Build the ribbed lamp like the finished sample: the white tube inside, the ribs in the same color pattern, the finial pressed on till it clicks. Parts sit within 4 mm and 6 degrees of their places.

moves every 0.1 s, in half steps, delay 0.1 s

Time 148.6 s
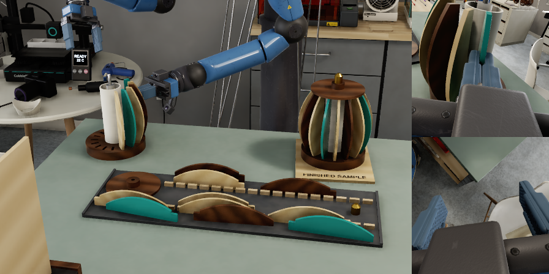C526 R406637679514585449434469431094e460615751 L446655627427500432432500573005e561622678

hold
hold
L499500502500504500512
hold
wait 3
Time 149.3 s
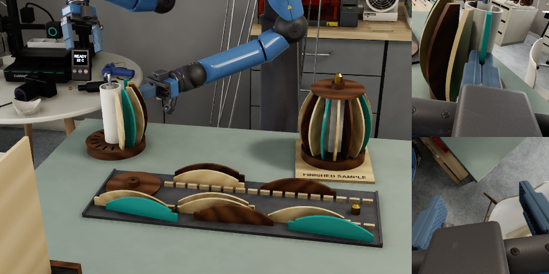C526 R406637679514585449434469431094e460615751 L446655627427500432432500573005e561622678

hold
hold
L500498500
L506498505
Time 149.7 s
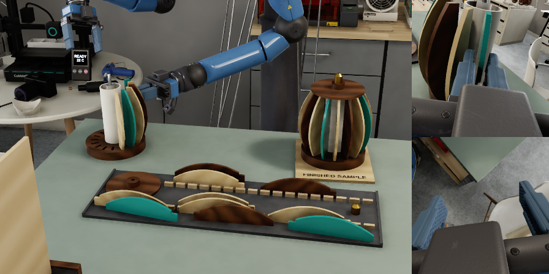C526 R406637679514585449434469431094e460615751 L445655627426501433433500574017e561622678

L519498517
L534498528500500497500
L537500531502500491500
L535506524503498482500
